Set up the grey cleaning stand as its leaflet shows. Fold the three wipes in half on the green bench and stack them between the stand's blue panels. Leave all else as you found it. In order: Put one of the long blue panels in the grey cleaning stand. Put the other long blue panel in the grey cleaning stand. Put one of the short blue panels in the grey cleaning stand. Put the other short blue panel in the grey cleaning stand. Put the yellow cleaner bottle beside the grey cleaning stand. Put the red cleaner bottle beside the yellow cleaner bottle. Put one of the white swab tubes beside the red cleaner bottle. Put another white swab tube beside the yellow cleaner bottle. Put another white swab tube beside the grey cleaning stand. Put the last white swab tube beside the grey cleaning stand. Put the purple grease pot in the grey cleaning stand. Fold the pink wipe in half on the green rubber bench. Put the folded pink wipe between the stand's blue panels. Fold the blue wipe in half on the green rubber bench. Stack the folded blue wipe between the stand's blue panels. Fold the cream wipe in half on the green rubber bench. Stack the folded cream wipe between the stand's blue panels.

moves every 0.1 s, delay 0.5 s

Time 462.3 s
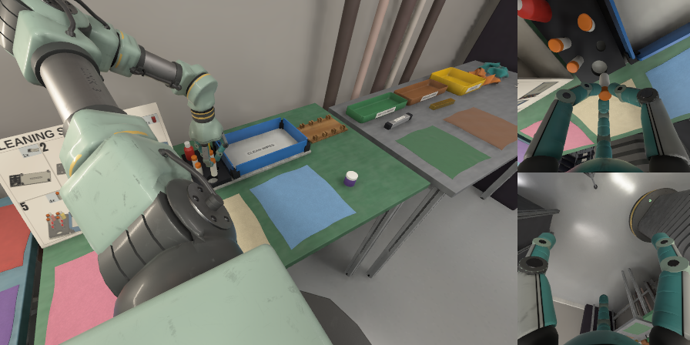C545 R617570139500600500453500588142t500418647i571541647m429541647e614526206 L466624391500600500588500547014t500516646i511494646m486492646e426528348 E562545

L497500502
hold
hold
hold
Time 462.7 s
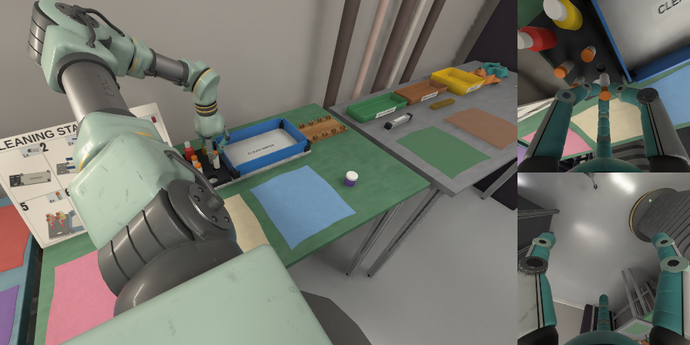C545 R617570138500600500453500588142t500418647i571541647m429541647e614526206 L464627400500600500587500550014t500516646i511494646m486492646e428532351 E562545

L499501499
L498503500499500499500
L497506500
L497506500499500498500
L498506500
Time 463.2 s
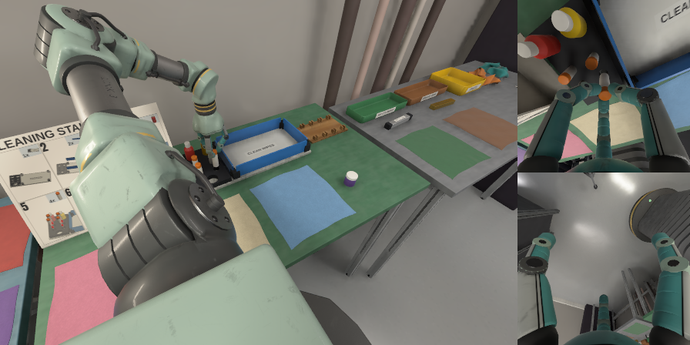C545 R617570138500600500453500588142t500418647i571541647m429541647e614526206 L464627401500600500587500550014t500516646i511494646m486492646e428532351 E562545

L499506499
L500505499
L500505498
L499504499
